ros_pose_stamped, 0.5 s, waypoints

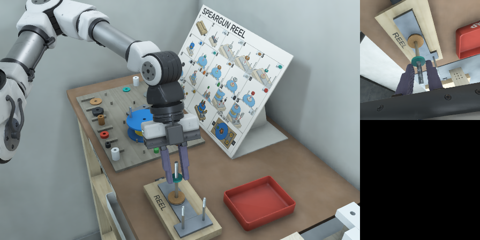R 533 -202 965, -14 -41 -90, 93 -37 2, 24. Base. Camera 191 -638 1503, 51 64 -58, 78 -62 0
pose: {position: {x: 0.5325, y: -0.2019, z: 0.9650}, orientation: {x: 0.808, y: 0.546, z: -0.178, w: 0.132}}
gripper: {position: 0.0237}
base: {forward: 0.0000, left: 0.0000, turn_left: 0.000}

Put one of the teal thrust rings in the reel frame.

pose: {position: {x: 0.5318, y: -0.2012, z: 0.9094}, orientation: {x: 0.808, y: 0.546, z: -0.178, w: 0.132}}
gripper: {position: 0.0376}
base: {forward: 0.0000, left: 0.0003, turn_left: 0.000}
